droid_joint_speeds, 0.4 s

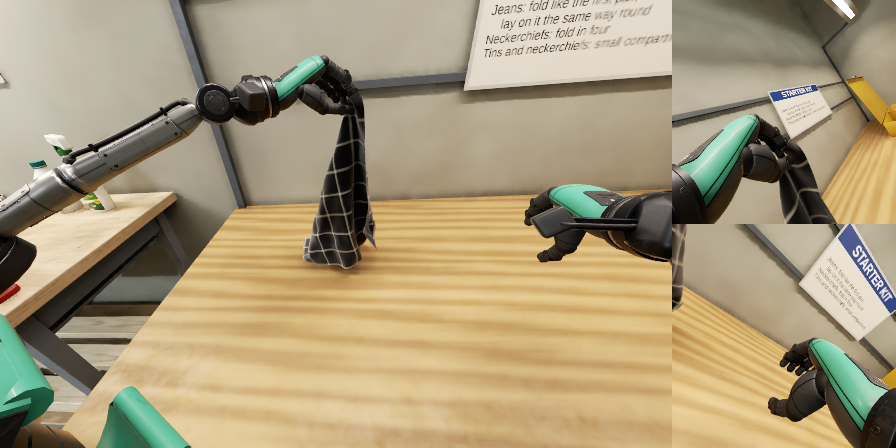R joints 124 47 -113 118 42 -50 80, 576 -65 1037, 40 12 -91, 87 26 42, 50, tips 14 14 124, 21 79 125, 4 79 125, -13 80 121, -28 82 109. L joints 105 85 -77 111 109 -17 -3, 576 269 1229, 66 -48 -58, -56 20 -80, 0, tips 15 -42 123, 21 -57 125, 4 -57 125, -13 -53 121, -28 -55 109. Torso joints 224. Base. Head 30 26. Camera 146 46 1294, 70 45 -55, 50 -87 -7

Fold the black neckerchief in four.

[-0.01, 0.00, 0.00, -0.01, 0.00, 0.00, 0.00, 0.48, 0.000, 0.000, 0.000, 0.000, 0.000, 0.000, 0.000, 0.000, 0.000, 0.000, 0.000, 0.000, 0.000, 0.000, 0.000, 0.23, -0.24, -0.14, 0.25, -2.06, -0.02, 2.32, 1.00, 0.000, 0.000, 0.000, 0.000, 0.000, 0.000, 0.000, 0.000, 0.000, 0.000, 0.000, 0.000, 0.000, 0.000, 0.000, 0.001, 0.000, 0.000, 0.000, 0.00, 0.00]
